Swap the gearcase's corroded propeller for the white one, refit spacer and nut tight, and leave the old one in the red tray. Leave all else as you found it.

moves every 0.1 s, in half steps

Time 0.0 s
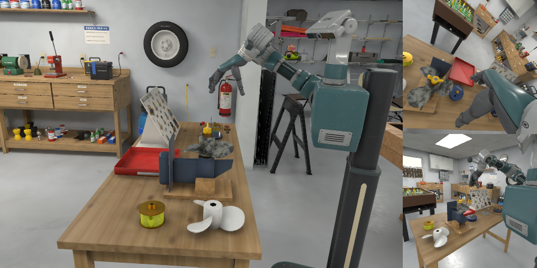C518 R525544520500600500406500533096t515488623i521606624m504606625r487607622l472604602e568511591

R502500496
B500500505
B500500519
B500500538
B500500554
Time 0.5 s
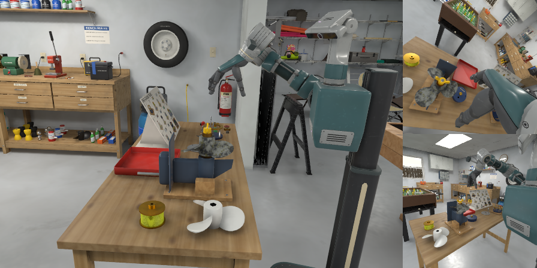C518 R524544512500600500403500526096t515488623i521606624m504606625r487607622l472604602e564511588

B500500563
B500500564
B500500558
B500500544
B500500527
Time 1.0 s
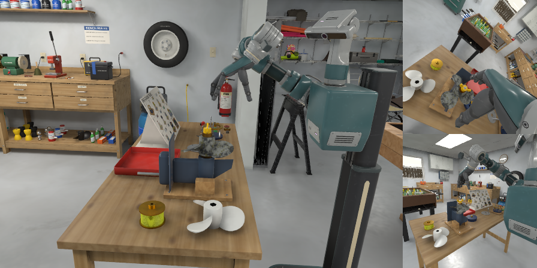C518 R526544491500600500400500507096t515488623i521606624m504606625r487607622l472604602e549511571

hold
hold
hold
hold
hold
hold
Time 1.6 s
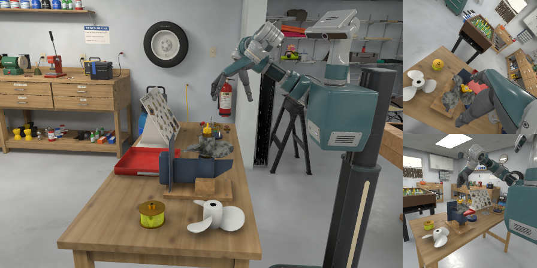C518 R526544489500600500400500505096t515488623i521606624m504606625r487607622l472604602e548511570

hold
Ri501500500m501500500r500484501l500495502
Ri502500500r500456492l502471507
Rm502500500r502437465l506442492
Ri502500500r503451448l507441464
Rr502477456l505465455
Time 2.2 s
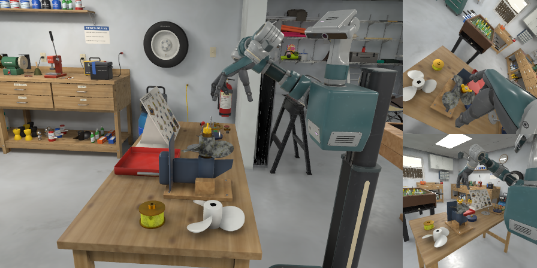C518 R526544489500600500400500505096t515488623i523605624m506606625r489543591l477547596e548511570

Rr501496479l501492465
Rr500500495l500500488
Rr500500498l501500498
R504500497r500501496l501500497
R504502495496502498500l501500498
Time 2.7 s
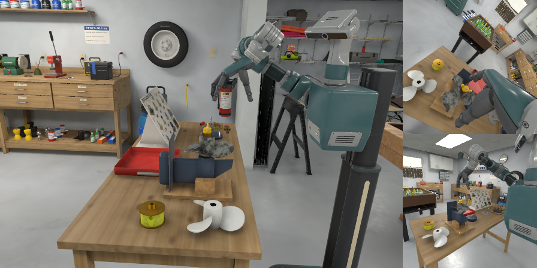C518 R526544489500600500400500505096t515488623i524605624m506606625r490540568l479538562e548511570

R509504491494504495500r500500498l500500498
R510506487488504492500l500500499e500502504
R515508483483506490500e503500508
R519508482480510486500e502502510
R524508478475514482500e500504509
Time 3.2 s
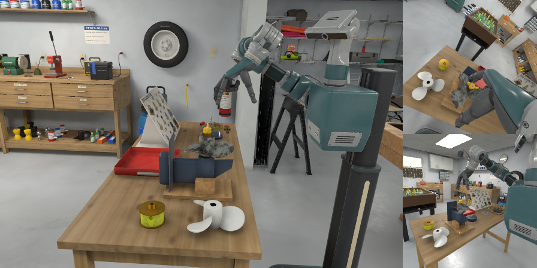C518 R530546486507599487401509510096t515488623i524605624m506606625r490540566l479539560e548512571

R528510473473516478500e499504511
R531510470468520474500e499506513
R537506469466522469500e500508515
R539502468464526463500e500508515
R543498465462532458500e501508516
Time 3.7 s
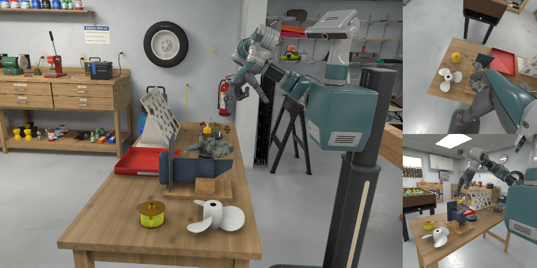C518 R538547477526586456410538522096t515488623i524605624m506606625r490540566l479539560e548513574

R544494463460536453500e500508518
R546486464461540447500e501510521
R545480466463544441500e501510521
R544474467465548433500e501512521
R541468468466550427500e501512522
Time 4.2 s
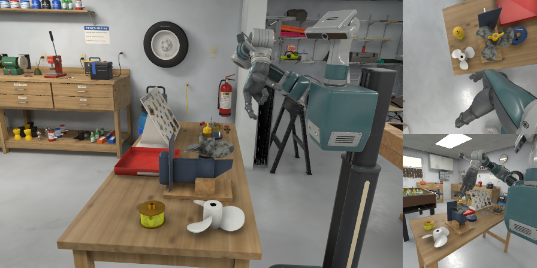C518 R550542467536547419452583528096t515488623i524605624m506606625r490540566l479539560e549515579

R538460471469552419500e502512523
R532454475472554414500e502514523
R524450478475556407500e502514523
R517448483480556400500e503514526
R510446487484554393500e504516524
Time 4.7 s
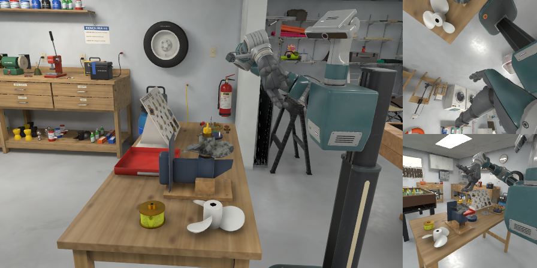C518 R556528461508505400539592507096t515488623i524605624m506606625r490540566l479539560e550517585

R502444492486552388500e503518526
R492446494488548384500e503518526
R485448500490546380500e505516527
R477450502489542376500
R463448503487542371500
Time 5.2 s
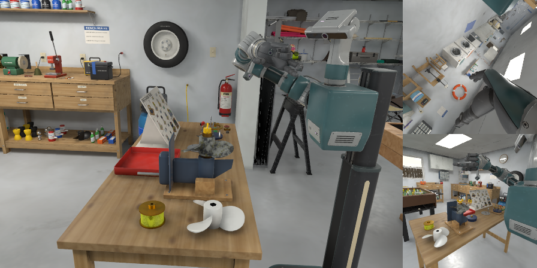C518 R552514460467510406594509468096t515488623i524605624m506606625r490540566l479539560e552520591

R440448496480544376500
R416456492476548396500
R396474491475550416500
R389496497482554425500e494504493
R388518508486556430500e494504493
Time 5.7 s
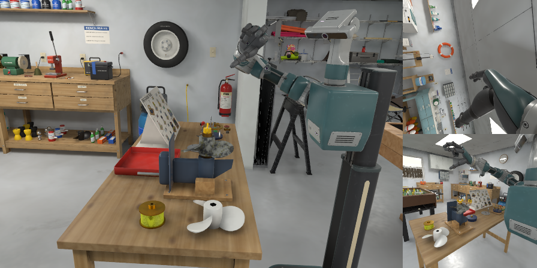C518 R531506460450530418550433445096t515488623i524605624m506606625r490540566l479539560e552521592

R395540517494556433500e494502493
R404556526497556435500e495500491
R414570533503554437500e495500491
R429578538506552439500e495500491
R447586544510550441500e497498492
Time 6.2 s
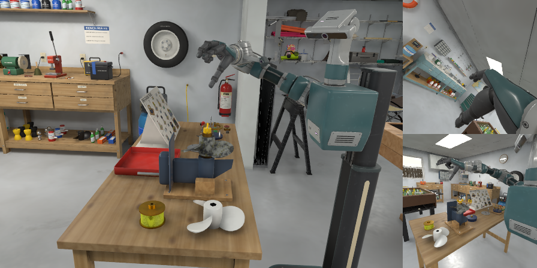C518 R504520468444561444474423442096t515488623i524605624m506606625r490540566l479539560e551521590

R463588547514546447500e497498492
R476586551517542450500e497496492
R490582550517540453500e497496492
R500576548518536456500
R509568546519532460500
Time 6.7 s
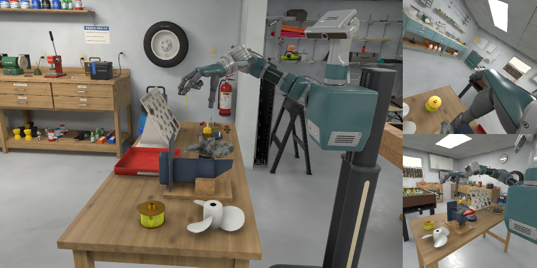C518 R498546484467591475419459458096t515488623i524605624m506606625r490540566l479539560e550520588

R515560544517528464500
R521552541517526468500
R521544536515522472500
R521536530515518476500
R519528526514514480500
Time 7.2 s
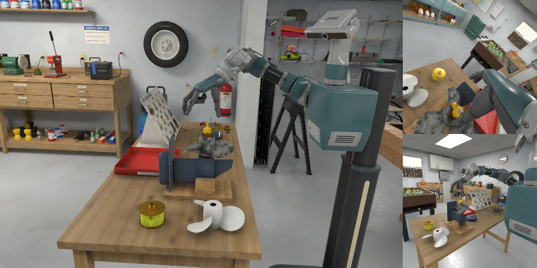C518 R502559495489599492405487473096t515488623i524605624m506606625r490540566l479539560e550519587

R518520519511510485500e496506498
R516514514508508488500
R512508508506506492500
R505502503
hold
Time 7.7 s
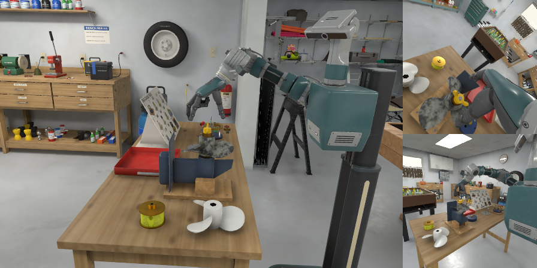C518 R506563500500600500402500480096t515488623i524605624m506606625r490540566l479539560e550520586

hold
hold
hold
R504498495
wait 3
R504516497t500503501i500494501m500497500
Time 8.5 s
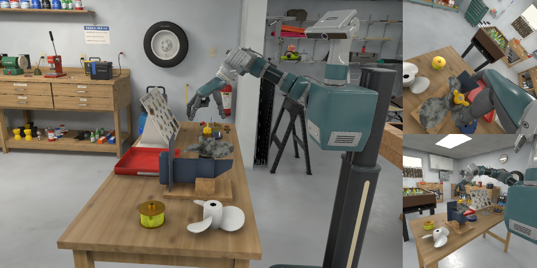C518 R506563500500600500402500480096t515488623i524605624m506606625r490540566l479539560e550520586

R504530497t500508501i500489501m500492500
R504536497t500512501i500486501m500488500
R504532497498500499500t500511501i500488500m500488500
R504528497t500512500i500489500m500488500
R501522498t500512500i500489500m500488500
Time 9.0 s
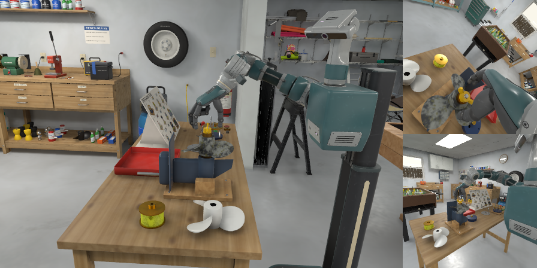C518 R507571500500600499402500480073t515502625i524588626m506592625r490540566l479539560e548524587

R502520496t500511500i500489500m500488500
R504516497t500511500i500489500m500488500
R504510497t500510500i500495500m500488500
Rt500510500i500494500m500495500
Rt500502500m500495500
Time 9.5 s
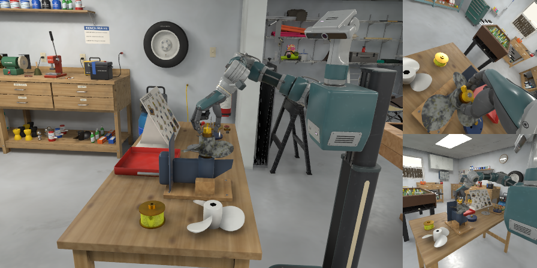C518 R507575500500600499402500480041t515518625i524574626m506574625r490540566l479539560e547525587

Rt500503500i500494500m500495500
Rt500504500i500494500
Ri500494500m500495500
Rt500505500i500494500m500495500
Rt500505500i500494500m500495500
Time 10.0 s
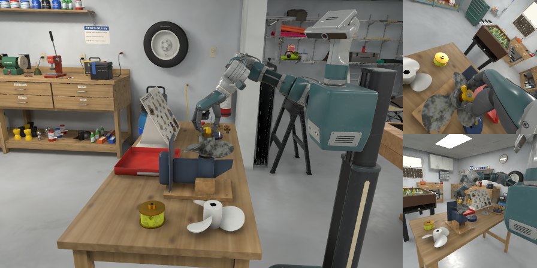C518 R507575500500600499402500480029t515523625i524566626m506568625r490540566l479539560e547525587

Rt500505500i500494500m500495500
Rt500506500i500499500m500500499
Rt500506499i499496499m500496499
Rt501517495i498491497m500491496r500501498l500501498
Rt503526490i497484494m500485494r500500497l501500497
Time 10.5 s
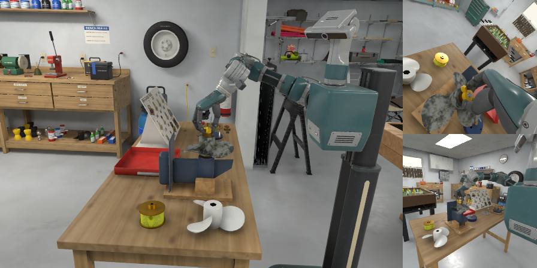C518 R507575500500600499402500480021t515528625i524563626m506567626r490540565l479539559e547525587

R501500498502496501500t503529489i497483494m499483493r500500497l501500497
R503498499500474500500t503529489i497483494m499482493r500500497l501500497
R503498499500448500500t504529489r500500497e510522536
R502498501500426500500r500500497l500500498
R503498499500416500500t501529489r500500497l500500498
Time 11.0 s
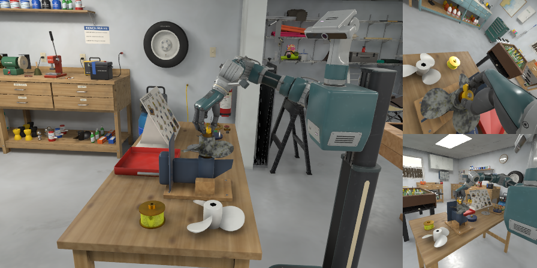C518 R507575500500600500418500443019t520529624i522562626m505563626r490540561l479539555e549529593

R503498499498410499500
R504498497498410499500t494528489i499482493m500487494r500501497l500501498
R506498496498418499500t489528489l500501498e491542500
R506498496500430500500t486527489i500482494m500493497
R506498496500456500500
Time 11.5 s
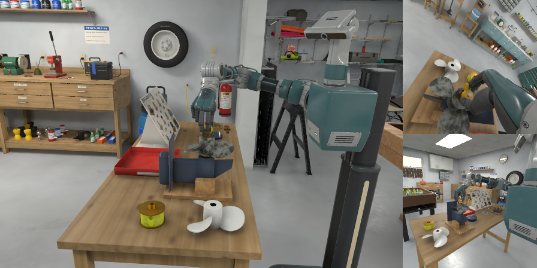C518 R507575500500600500473500404017t522530624i523562626m506562625r490540557l479540552e548540595

Rt487528488i498482493m500490495r500501499l500501499
R498498499500496500500
Rt495528488i498485494m500486494
R496498498t498528489i498486495r499501499
Rt498522493i499490497m499489496
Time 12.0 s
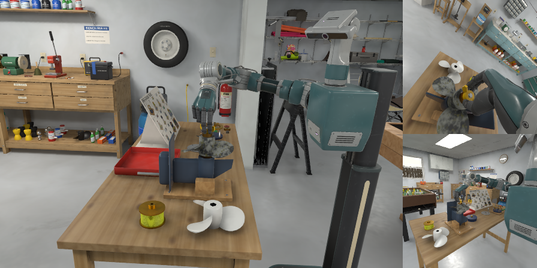C518 R508575500500600500477500403018t514529624i524560625m507564625r490542556l478541551e547542594

R496496498t499508498i499497499m499496499r500501500
R495492497t500499500i500501500m499500500r501499500
R483488490i499502500m500501500
R469484481t499499500i499502500m500502500
R465488471t499500499i499502499m500504500
R469492461t499500499i500507500m500506500r500500502l500499501
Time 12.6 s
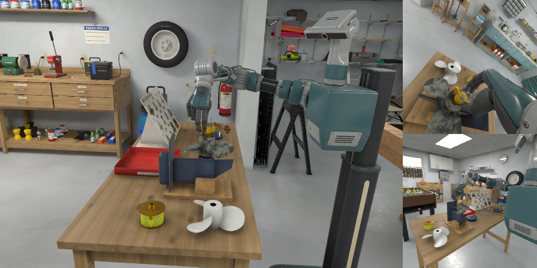C518 R502573497501600500477500403028t515521625i523562625m506566625r491541556l478541551e545541590

R481494456t500496499i500513500m500511500r499501504
R492496455t500491499i500516500m500515500r499499505l500498505
R511496457500502500500t501491499i500514500e492488474
R526498463t501494499m500506500r500498504
R539498478t503498499l501500502
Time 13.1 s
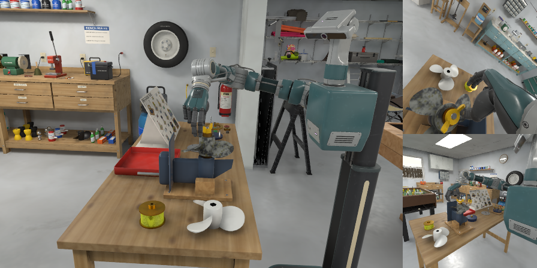C518 R500572488501600500476500403057t512509624i523580625m506582625r490540562l478539556e542539582

R545498492500502500500t504500500r500500502l501500502
R543498511t506500500r500500502
R537500526t507500501l500500502
R521500536500502500500r500501502
R505500542t505497501l500500502
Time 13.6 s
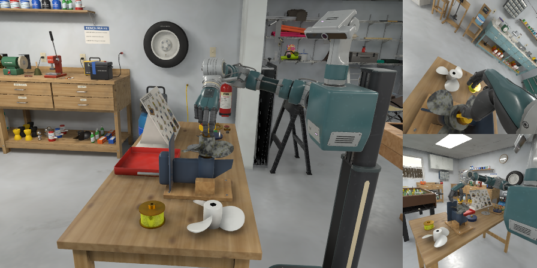C518 R510572490500600500476500403054t516513624i523582625m506582625r490539565l478539559e544538588

R487502538500502500500t503496501
R473502529t501495501
R463500514e496502494
R459500498t496497500e492498483
R465500481t495498500
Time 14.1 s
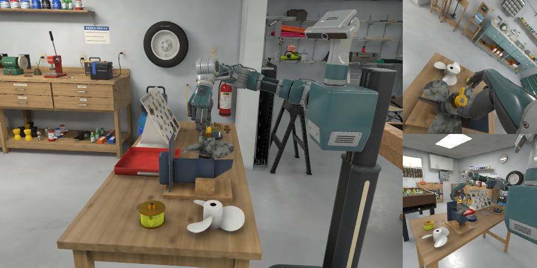C518 R504572496500600500475500403058t521510625i523582625m506582625r490540566l478539560e545539590

R473500468500502500500t493500500
R489498457t493502500
R505498456t493505500
R522498462t495507500
R536498470t498509500
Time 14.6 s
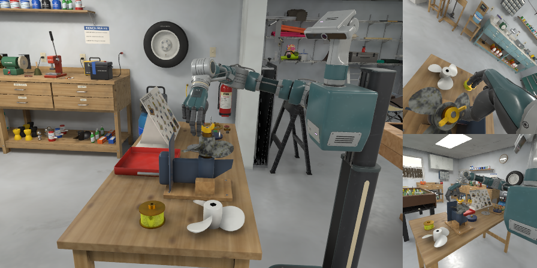C518 R500572488501600500474500404062t511505624i523582625m506582625r490540566l478539560e542539582

R544498485t502509500
R547498502500502500500t506508500
R542498519t508505500
R531498532t509501500
R513500539t508497500e516500536
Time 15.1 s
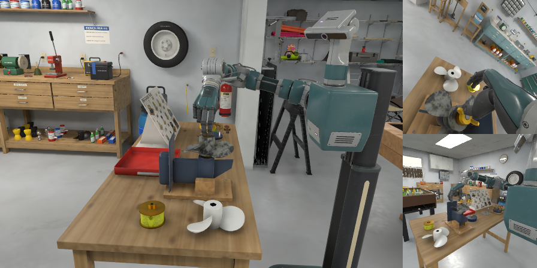C518 R509571488500600500473500404048t511519623i523582625m506582625r490540566l478539560e544538587

R497502540t506493501
R479502532t504491501
R468502522500502500500t501488501
R460502506t496488501
R460504490t493489500
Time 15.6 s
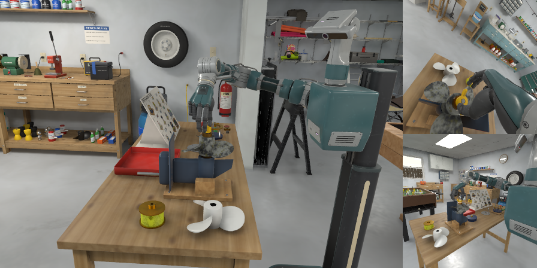C518 R504571496501600499472499404054t524513624i523582625m506582625r490540566l478539560e545539590

R469504472502500501500
R481502460t491498500
R501498456t491503500
R517498459t493506500
R534498470499502502500t496510500e499488493
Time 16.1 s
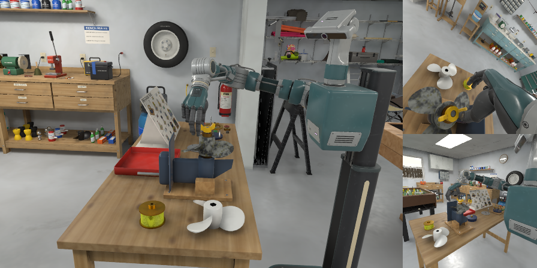C518 R499571489501600500472500404066t513501624i523582625m506582625r490540566l478539560e542539582

R542498480t500511501e506486507
R547498498t506511501
R547498513t510508501
R535500529t511503501
R519500540501502498500t512499501
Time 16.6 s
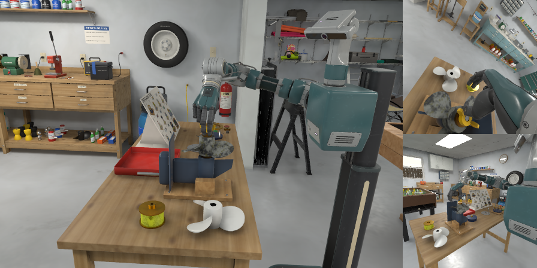C518 R509571489499600500472499404048t511519623i523582625m506582625r490540566l478539560e544537587

R498502541501502498500t509494501
R482502538t506491501
R470502526t503489501
R461502513t498488501
R460504492500502500500t495489500
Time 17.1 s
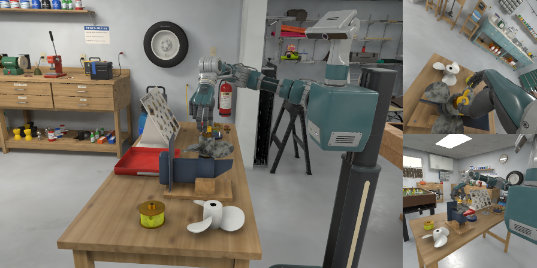C518 R504571496501600500471500404054t524513625i523582625m506582625r490540566l478539560e546539591

R464502477e486496469
R479500464t493498500
R494498455t492503500
R513498458t492507500
R528498463t495511500
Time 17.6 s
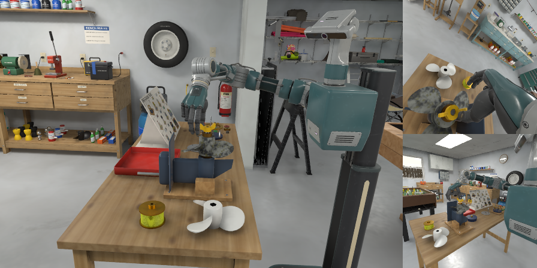C518 R499571489501600500470500405066t513501624i523582625m506582625r490540566l478539560e542538583

R540498477t499512500
R546498491500502500500t505512501
R546498510t508508501
R539500525t509505501
R523500535t510500501e517500539
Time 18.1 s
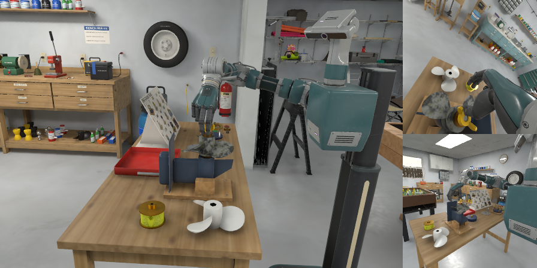C518 R507570487500600500470500405049t508518624i523582625m506582625r490540566l478539560e544536587

R506502540t509495501
R487502538t506492501
R474502532501502498500t503490501
R464502516t499488501
R460504501t495488500
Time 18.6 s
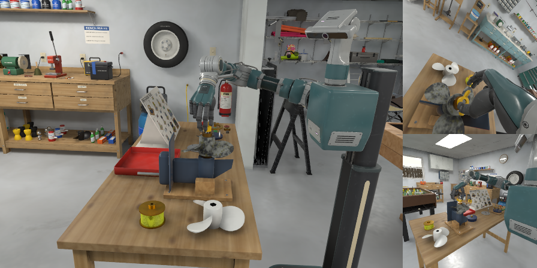C518 R505570496501600500468500405052t524515625i523582625m506582625r490540566l478539560e546538591

R466504488t493491500
R483504485t493498500i500497500m500497500
R523504507t496506500i500498500m500498500l500500499
R553510533t498516499i500494500m500495499r500500497l501500498e526500552
R547508533t499504500i500496500m500496500r499500500l501500500e524500544
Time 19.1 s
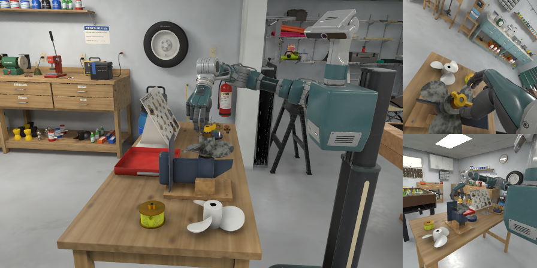C518 R504572498501600500468500405051t515513625i523580625m506579625r490540566l478539559e547538593

R521504512t500504500i500495500m500495500r500500501
R503504495500500500500t500503500i500495500m500496500l500500501
Rt500504500i500495500m500495500
Rt500504500
Rt500503500i500498500m500499500r500500499
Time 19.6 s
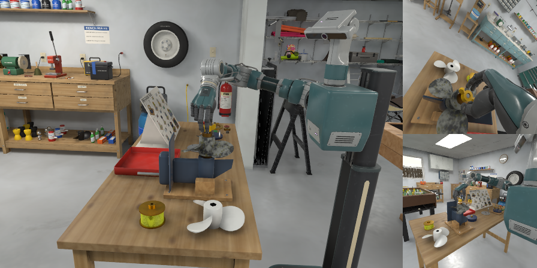C518 R507573499500600500468500405038t515519624i523572625m506573625r490540566l479539560e548539595

Rt501514497i500493498m500494498r500500497l500500498
Rt500502500i500499500m500499500r500500499l501500500
Rt500507498i500496499m500496499r500500499l500500499
Rt499496501i500498501m500498501r500500502l500500501
Ri500492501m500492501r500500501
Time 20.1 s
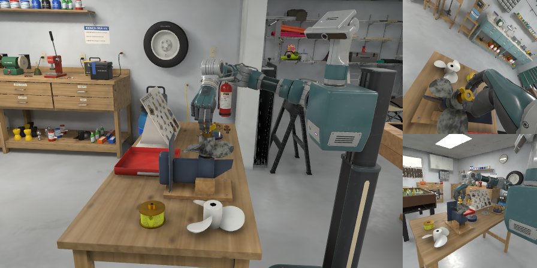C518 R507573500500600500468500405027t515526623i523568625m506569624r490540565l479539559e548539595

Rt500504500i500499500m500499500
Rt501519496i499494498m500494498r500500497l500500498
Rt503530491i498489496m500490495l501500497
Rt503529490i499488496m500489496r500500497
Ri499487496m499489496r500500497l501501497
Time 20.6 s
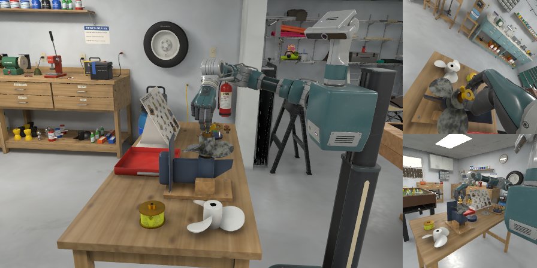C518 R507573500500600500468500405019t515530624i523564625m506563624r490540563l479539557e548539595

R502488496i498486495r500500497
R502472496l500501498
R500454500500506500500r500500497l500500498
R499442506500518500500
R500430520502528501500r500501497l500501498
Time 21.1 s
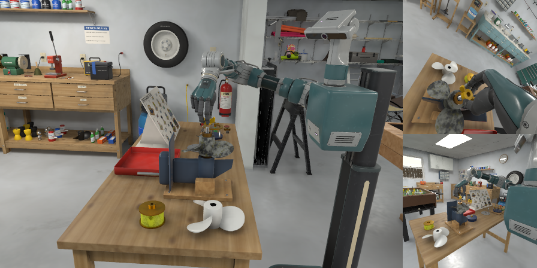C518 R506564500501600499463500407018t515530624i523564625m505561624r490540559l479540553e549534595

R503424537502534501500
R510424549500536500500e537450530
R517430559500538500500r499501499l500501499
R521442563502536501500
R525458565503534499500
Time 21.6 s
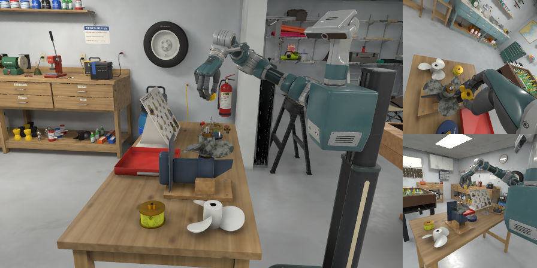C518 R509546514500600500435500424018t515530624i523564625m505562624r490541557l478542552e559523603

R527480561501532498500r500501499l500500499
R529502556500528500500
R530526549502528501500
R531548543502532501500e541512541
R530566534501534498500e536516537
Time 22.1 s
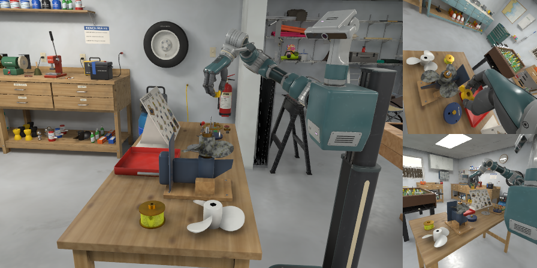C518 R515547528500600500418500443018t515530624i523564625m505562624r490542556l478542551e570523615

R530578525501536498500e526520530
R527586517500538500500e515522520
R524590511502538501500e505520513
R522592506502538501500e492520503
R519592502501538498500e483520494
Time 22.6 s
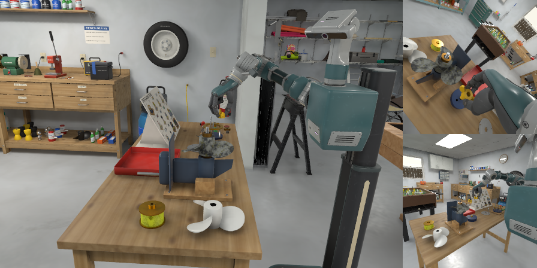C518 R522571534500600500403500476018t515530624i523564625m505562624r490542556l478542551e572528619

R518592500500538500500
R517590497500538500500
R516590494500538500500
R517592492500540500500
R516596490502534501500e450536461
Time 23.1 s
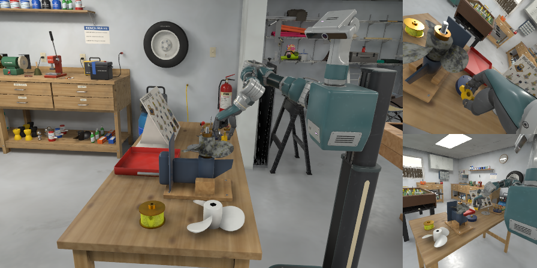C518 R526593534500600499400500507018t515530624i523564625m505562624r490542556l478542551e562536613

R516600490502522501500e458544467
R515604487500512500500e465556471
R515608487e472564476
R512598488
R511582490
